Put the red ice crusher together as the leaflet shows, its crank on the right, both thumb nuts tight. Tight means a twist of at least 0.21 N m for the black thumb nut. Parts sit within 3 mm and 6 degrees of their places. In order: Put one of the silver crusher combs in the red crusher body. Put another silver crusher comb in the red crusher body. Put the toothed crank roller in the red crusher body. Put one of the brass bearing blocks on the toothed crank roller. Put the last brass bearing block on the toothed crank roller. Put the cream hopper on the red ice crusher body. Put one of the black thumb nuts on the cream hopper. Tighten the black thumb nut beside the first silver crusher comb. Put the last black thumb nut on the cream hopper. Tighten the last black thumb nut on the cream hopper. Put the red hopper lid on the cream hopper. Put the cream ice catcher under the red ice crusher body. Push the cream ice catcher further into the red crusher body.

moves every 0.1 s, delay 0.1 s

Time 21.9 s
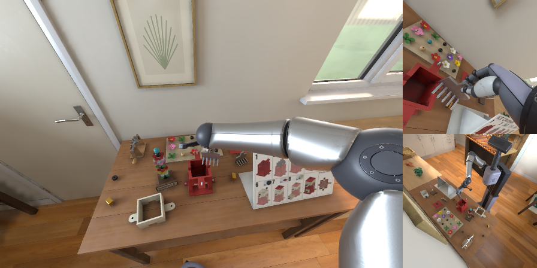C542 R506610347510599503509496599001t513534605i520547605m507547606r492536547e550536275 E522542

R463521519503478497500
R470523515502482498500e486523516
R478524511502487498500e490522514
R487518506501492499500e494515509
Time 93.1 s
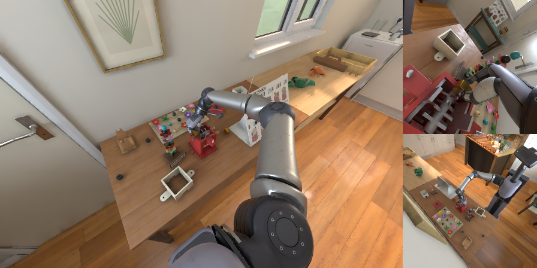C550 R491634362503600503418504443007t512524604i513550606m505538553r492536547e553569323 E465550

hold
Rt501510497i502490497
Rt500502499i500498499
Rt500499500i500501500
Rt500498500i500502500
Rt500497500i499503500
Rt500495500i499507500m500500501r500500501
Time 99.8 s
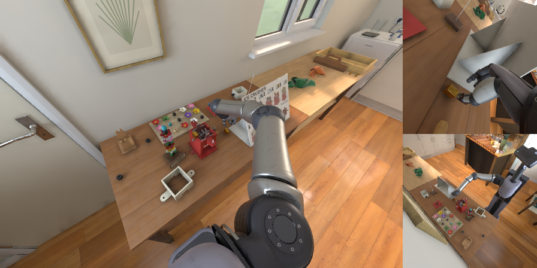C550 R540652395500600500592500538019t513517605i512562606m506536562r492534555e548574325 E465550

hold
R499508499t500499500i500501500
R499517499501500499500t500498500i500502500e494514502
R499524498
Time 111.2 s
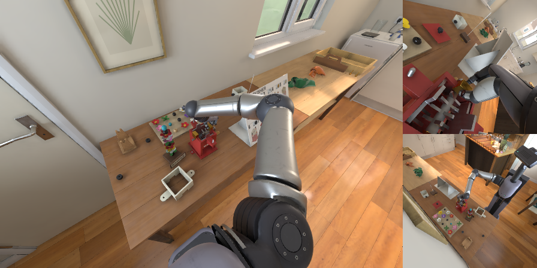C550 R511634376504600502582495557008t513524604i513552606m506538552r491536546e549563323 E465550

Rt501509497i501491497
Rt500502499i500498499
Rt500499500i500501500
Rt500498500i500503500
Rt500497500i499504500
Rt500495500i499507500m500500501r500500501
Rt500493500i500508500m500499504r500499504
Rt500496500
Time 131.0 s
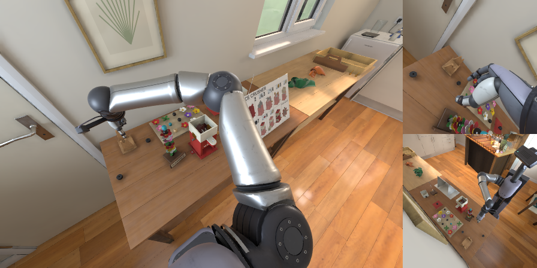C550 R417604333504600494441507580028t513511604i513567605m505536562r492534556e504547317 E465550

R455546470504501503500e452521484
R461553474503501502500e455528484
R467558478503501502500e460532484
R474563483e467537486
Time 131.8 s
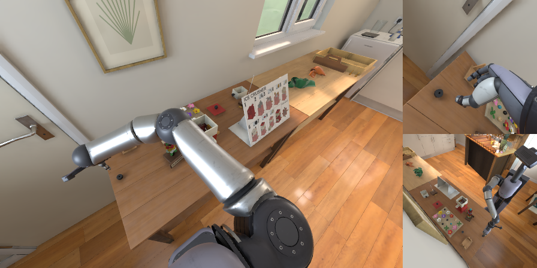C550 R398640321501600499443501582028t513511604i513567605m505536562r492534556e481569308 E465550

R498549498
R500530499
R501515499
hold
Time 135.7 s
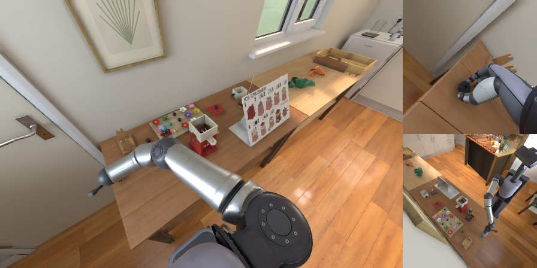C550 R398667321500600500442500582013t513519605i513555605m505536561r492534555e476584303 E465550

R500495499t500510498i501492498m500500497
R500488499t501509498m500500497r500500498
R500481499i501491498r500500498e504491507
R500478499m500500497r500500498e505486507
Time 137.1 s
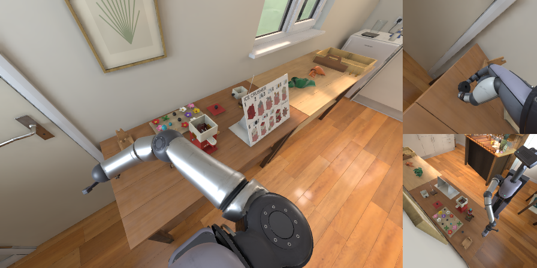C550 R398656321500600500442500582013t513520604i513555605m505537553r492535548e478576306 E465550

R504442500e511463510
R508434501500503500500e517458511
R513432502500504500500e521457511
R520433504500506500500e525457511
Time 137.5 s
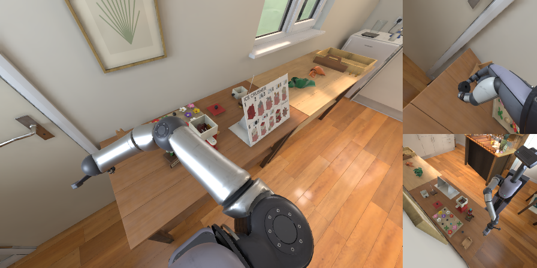C550 R400637321500600501444499583013t513520604i513555605m505537553r492536547e483564309 E465550

R527435506500508500500e529458511
R534439508500510500500e534460511
R541443510500512500500e537463510
R548449511500514500500
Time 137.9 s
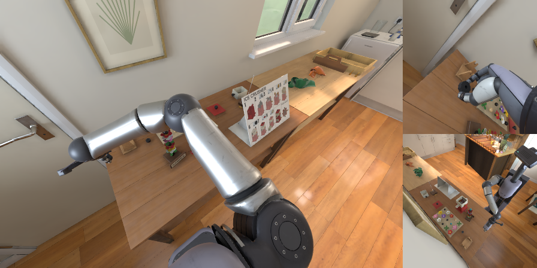C550 R408619324499600501451499587013t513520604i513555605m505537553r492536547e493550313 E465550

R553455513500516500500
R558462515500518500500
R561469516500519499500e549478507
R564475516500520499500e550484506
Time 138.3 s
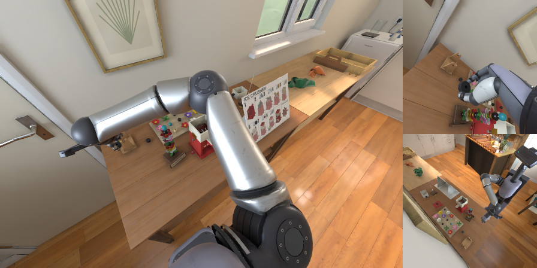C550 R425604328498600501468498595013t513520604i513555605m505537553r492536547e508540315 E465550

R566480517500520500500e552489505
R567484517500520500500e553491503
R567486517500520500500e553495502
R567487517500521499500e552498500
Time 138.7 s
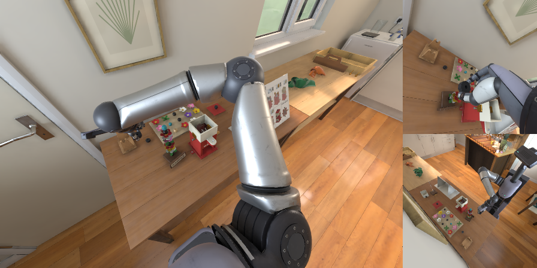C550 R449597335498600501492498600013t513520604i513555605m505537553r492536547e526537317 E465550

R567488517500521499500
R567488517500521499500
R567488517500521500500
R568488517501521500500e552513493
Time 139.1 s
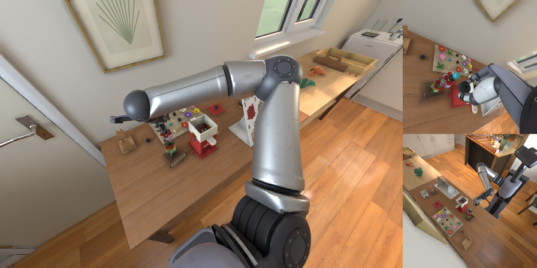C550 R468593340499600502512498599013t513520604i513555605m505537553r492536547e543537315 E465550

R568490517501521500500
R568495518501521499500
R567503518500521499500
R563516517500520499500
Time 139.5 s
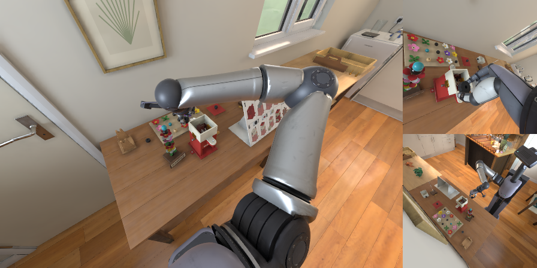C550 R490590346498600503535498594013t513520604i513555605m505537553r492536547e560544312 E465550

R558529515500518499500
R548544513500515499500
R537554509500512499500
R525562506500508499500e514533500
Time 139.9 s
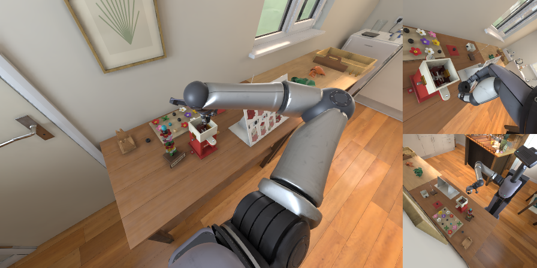C550 R510602351499600503554498584013t513520604i513555605m505537553r492536547e571555310 E465550

R515564503501505499500
R507558501
R503547500
R500530499
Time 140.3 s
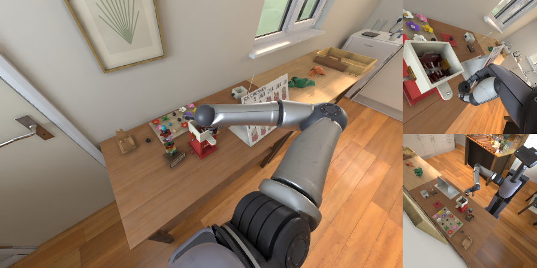C550 R514622352500600504557497582013t513520604i513555605m505537553r492536547e572561311 E465550

hold
hold
hold
hold
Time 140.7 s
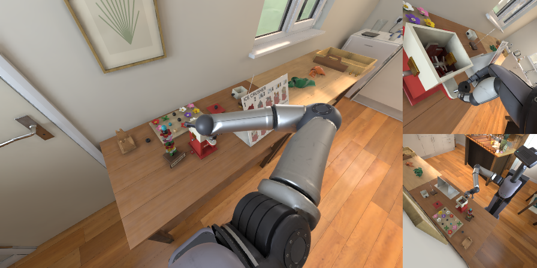C550 R514626352500600504557497582013t513520604i513555605m505537553r492536547e571562312 E465550

hold
hold
R498499499
hold
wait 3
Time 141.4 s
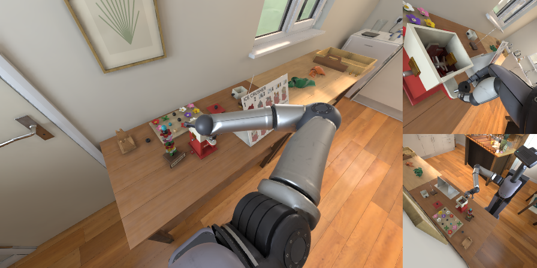C550 R514626352500600504557497582013t513520604i513555605m505537553r492536547e571562312 E465550

R499500500498501500500
R499502500496503500500
R499504500496503500500
R499506500497502500500
R500506500
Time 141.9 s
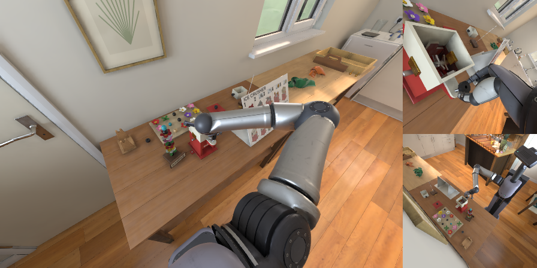C550 R514627352500600500560500580013t513520604i513555605m505537553r492536547e569561313 E465550

R500506500
R500507499
R499507499
R499508499
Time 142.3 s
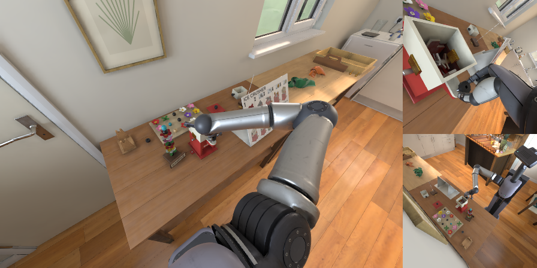C550 R514630352500600499560500580013t513520604i513555605m505537553r492536547e569561314 E465550

R499496500
hold
hold
hold
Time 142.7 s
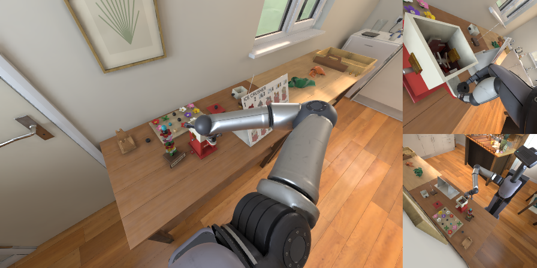C550 R514629352500600499560501580014t513519604i513554605m505537553r492536547e569561313 E465550

hold
hold
Rt500505499i501496499
Rt500499500i500499500
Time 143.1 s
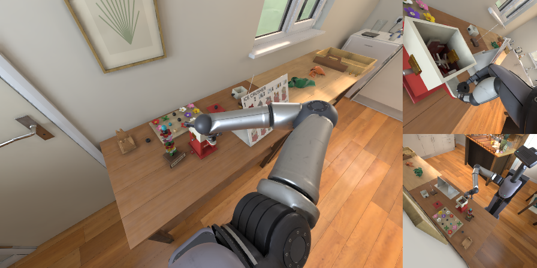C550 R514628352500600500560500580014t513519604i513555605m505537553r492536547e569561313 E465550

Rt500498500i500501500
Rt500497500i500503500
Rt500497500i500504500
Rt500495500i500508500m500499502r500499502
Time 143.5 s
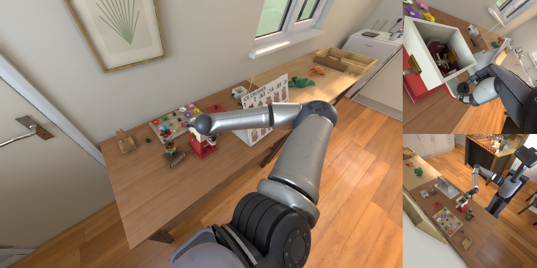C550 R514628352500600500560500580018t513516604i513557606m505537553r492536547e569561313 E465550

Rt500498500m500500505r500499504
Rm500500506r500499504
Rt500501500m500500505r500499505
Rm500500505r500499504
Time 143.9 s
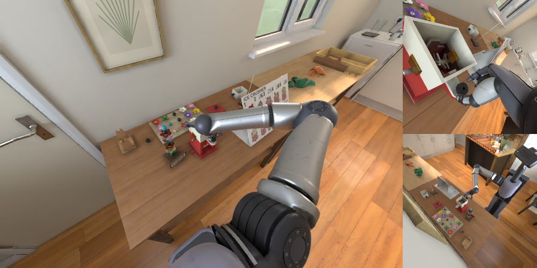C550 R514628352500600500560500580023t513514604i513564606m505537558r492534551e569561313 E465550

R499500499500502500500r500499504
R498500498500504500500r500500502
R497501497500506500500m500500501
R496501497500507500500
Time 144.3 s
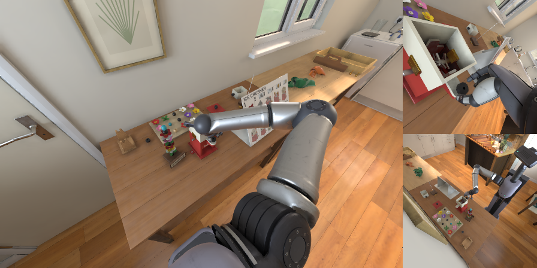C550 R514629352500600499562500578023t513515604i513564606m505537562r492534555e568560314 E465550

R496501497500507500500
R497501497500507500500
R497501497500507500500
R497501497500507500500
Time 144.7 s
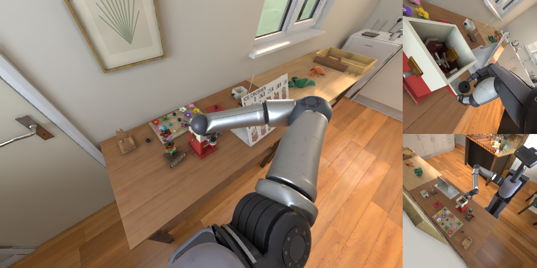C550 R513629351500600499568500573023t513515604i513564606m505537562r492534555e565559315 E465550

R496501497500507500500
R496501497500507500500
R497501494500506500500
R499500491i500498500
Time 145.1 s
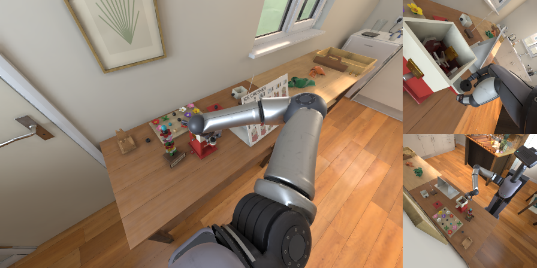C550 R512630351500600500574501567024t513515604i513566606m505537562r492534555e562557317 E465550

R500500487500502500500
R499500485i500495499
R496500484
R492500485i500492499
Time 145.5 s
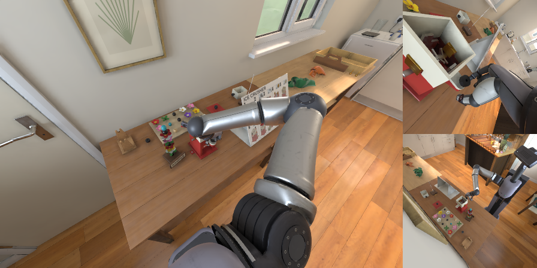C550 R512630347500600500575500566025t513515604i512569605m505537562r492534555e562557317 E465550

R489499488i501490499
R486499493i502489499
R484499498i502489499
R484499503i502493500
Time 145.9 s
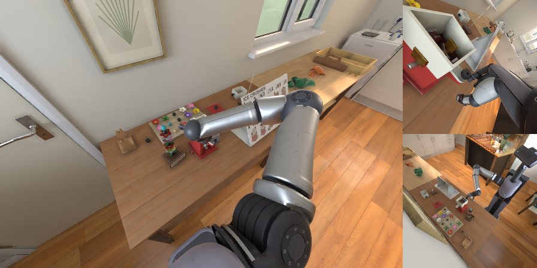C550 R508630344500600499576501566021t513515604i512560604m505537562r492534555e558556319 E465550

R486499507
R490500509i500502501
R495500511i500504501
R499499512i499505500
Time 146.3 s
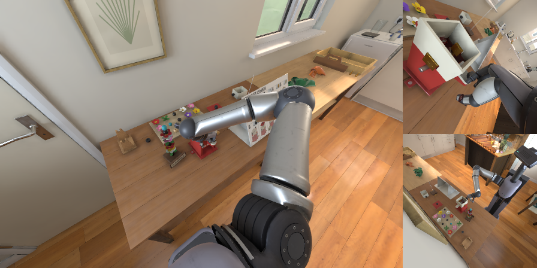C550 R505630347500600499575501566020t513515604i513558605m505537562r492534555e555555319 E465550

R503500512i499506500
R506500511i499507500e506506499
R510501508i499508501
R513500505i499510501
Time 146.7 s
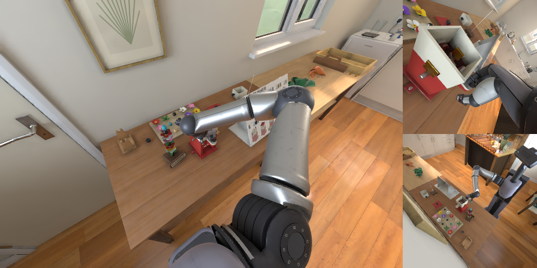C550 R507630351499600500575501566020t513515604i514558605m505537562r492534555e556556319 E465550

R515501500i499511501
R515500496i498510501
R514500490i497508500
R510499488
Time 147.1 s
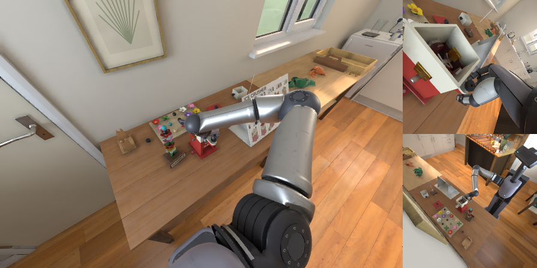C550 R510630350499600499575501566025t513515604i513570606m505537562r492534555e560557317 E465550

R505499486i498499500
R501499486i499497500
R497500487i500496500
R493500488i501494500
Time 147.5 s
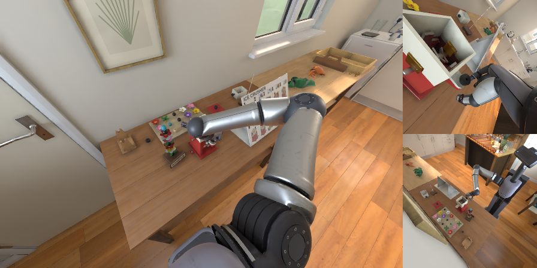C550 R512630347499600500575501566026t513515604i511571605m505537562r492534555e562558317 E465550

R490500490i502493500
R486499493i502492500
R485499498i502491500
R484499502i503489500
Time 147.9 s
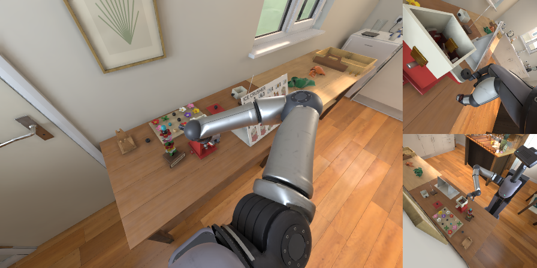C550 R508630344500600499576501565024t513515604i511567605m505537562r492534555e558556319 E465550

R484499508i503489499
R487500512
R493501514i501499500
R499500512i500503501
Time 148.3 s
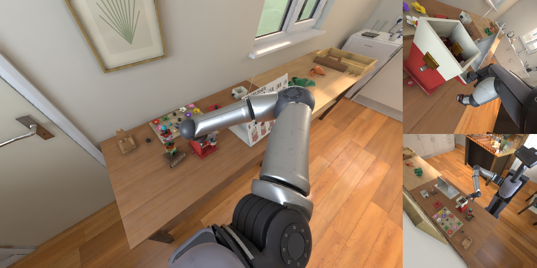C550 R505630346500600499575501566020t513515604i514558605m505537562r492534555e555555319 E465550

R503499511i499505501
R506499510i499507501
R509500509i499508501
R513500506i498509501
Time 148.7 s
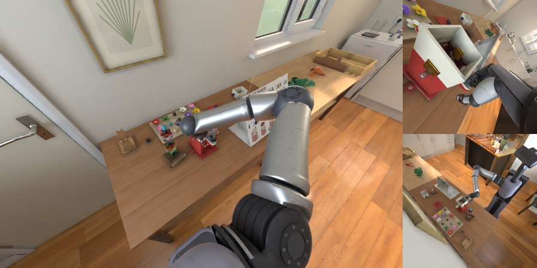C550 R507630351499600500575501566019t513515604i514558605m505537562r492534555e556555319 E465550

R515500501i498510500
R515500496i498510500
R514500490i497510500e514508495
R511500486
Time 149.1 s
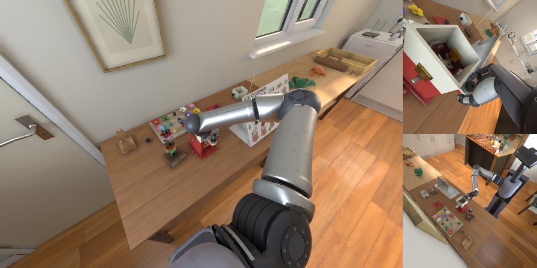C550 R510630350499600499575501566025t513515604i513569605m505537562r492534555e560556317 E465550

R506499485
R501499486i499498500
R497499487i500496500
R493500488i500495500
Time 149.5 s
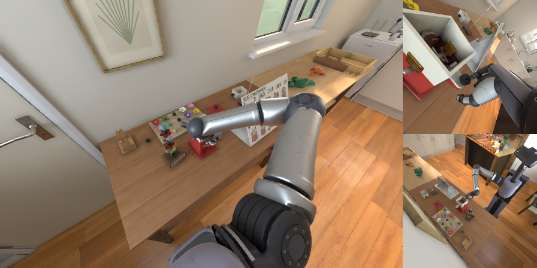C550 R512631347500600500575501566026t513515604i511571605m505537562r492534555e562558317 E465550

R490500490i501493500
R487500493i501491500
R485499497i502490500
R483499502i502489499
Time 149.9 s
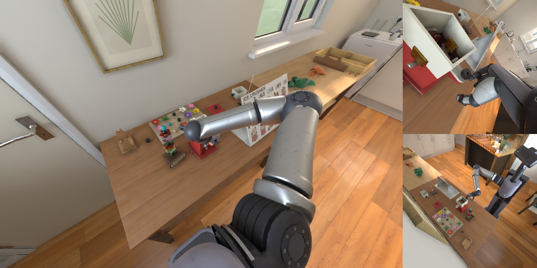C550 R509631344500600499576500565025t513515604i511569605m505537562r492534555e558556319 E465550

R484499508i503490499
R487500512i502494499
R494501513
R499500512i500501501
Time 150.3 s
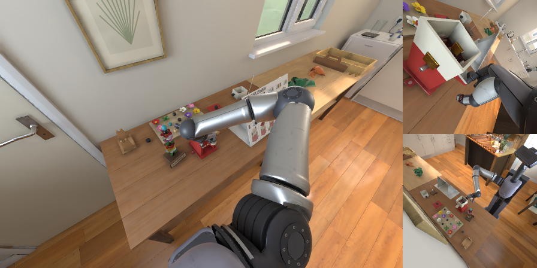C550 R505631346500600499575501566020t513515604i513558604m505537562r492534555e555555319 E465550

R503499511i500504501
R506500510i499506501
R509500509i499508501
R512501506i499510501
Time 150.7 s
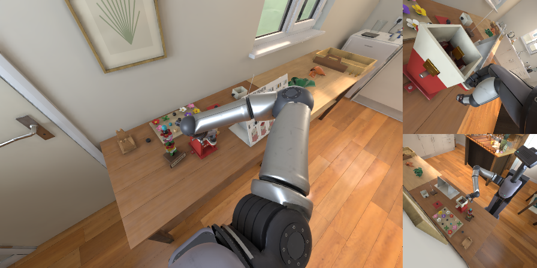C550 R507630351499600500575501566019t513515604i514556604m505537562r492534555e556555319 E465550

R515501501i498512501
R515500496i498512501
R515500491i497512501
R512500486e513508495
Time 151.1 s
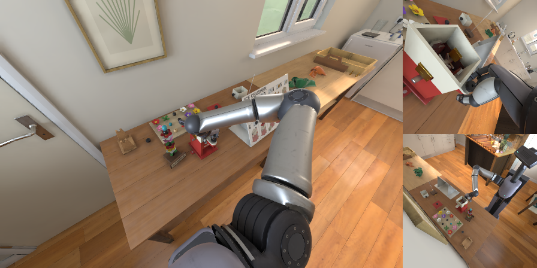C550 R510631350499600500575501566025t513515604i513569606m505537562r492534555e560556317 E465550

R507499485i497501500
R500499486i500496500
R496499487i500494500
R493500489i501494500
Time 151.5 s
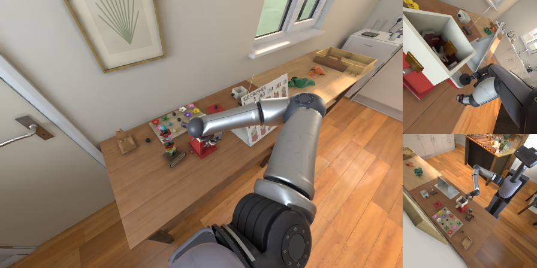C550 R511631346500600500575501566026t513515604i511571606m505537562r492534555e562558317 E465550

R490500490i501492499
R487499493i502491499
R486499496i503490499
Ri503490499
